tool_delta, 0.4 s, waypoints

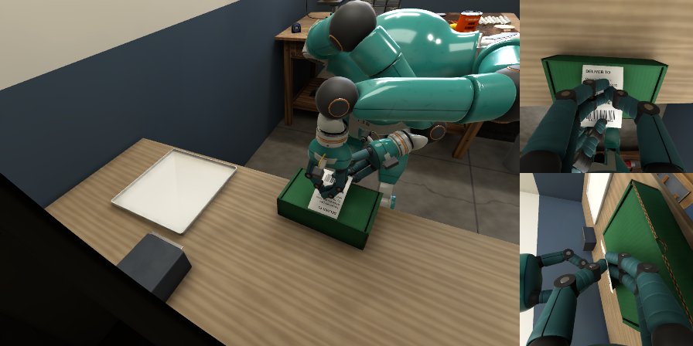R 164 451 467, -90 40 -19, 35 90 24, 0, tips 0 -5 144, 12 5 146, -12 7 146. L 119 444 412, 1 100 1, -85 0 53, 0, tips 0 5 144, 12 -4 146, -12 -3 146. Base. Camera 576, -6 67 74, 100 8 0

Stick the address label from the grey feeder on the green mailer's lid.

R503499499500500500500t500527482i500476486m500476487 L500499503500500500500t500501500i500500500m500500500 B500500500
